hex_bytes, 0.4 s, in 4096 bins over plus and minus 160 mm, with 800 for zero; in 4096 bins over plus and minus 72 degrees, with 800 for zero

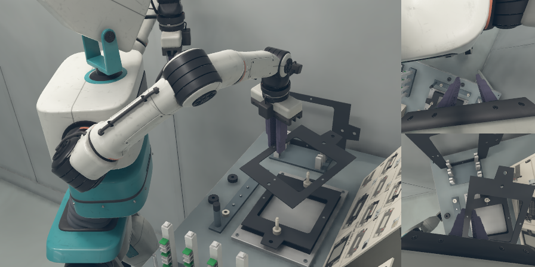R 155 689 1011, 6 98 16, 62 9 -78, 19. L -98 559 1123, 0 100 0, 2 0 100, 48. Base. Camera 828, -3 53 84, 100 6 0

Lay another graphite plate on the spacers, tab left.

53F9129197A7732630EE18008008008008008009FF800800800
